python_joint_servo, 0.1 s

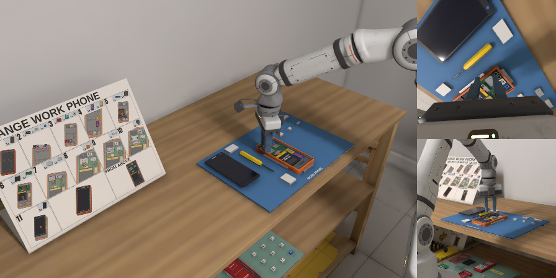R joints 1 31 92 -2 58 -37, 625 -16 49, -1 -3 -100, 60 -80 2, 27. Torso joints 347. Camera 306 948 775, 39 -72 -58, -88 -47 0
arm.servo_j([0.016, 0.537, 1.608, -0.040, 1.010, -0.643])
arm.gripper.move(0.027)
torso.move(0.347)

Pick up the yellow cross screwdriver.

arm.servo_j([-0.004, 0.588, 1.519, -0.014, 1.046, -0.209])
